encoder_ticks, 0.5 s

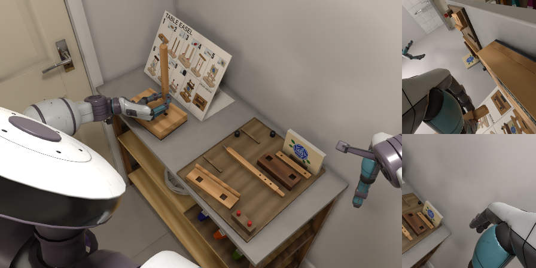R joints 9 110 12 127 81 -54 50, 576 -387 421, 0 0 -100, 100 0 0, 119, tips 21 -14 152, 30 130 154, 6 130 155. L joints 42 60 -44 86 -5 33 -26, 777 354 138, 98 -20 -3, 20 98 0, 14, tips 21 -41 153, 29 -75 155, 6 -76 154. Torso joints 521. Base. Camera -27 -307 1129, 55 34 -76, 52 -86 0
2154,3305,2185,3492,2969,1432,2617,119,21,-14,152,30,130,154,6,130,155,2522,2725,1546,3031,1987,2428,1754,14,21,-41,153,29,-75,155,6,-76,154,521,0,0,2048

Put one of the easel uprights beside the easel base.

2154,3305,2185,3491,2969,1432,2617,119,21,-14,152,30,130,154,6,130,155,2513,2715,1549,3017,1986,2436,1743,0,24,-63,146,29,-61,150,6,-70,151,521,0,0,2048
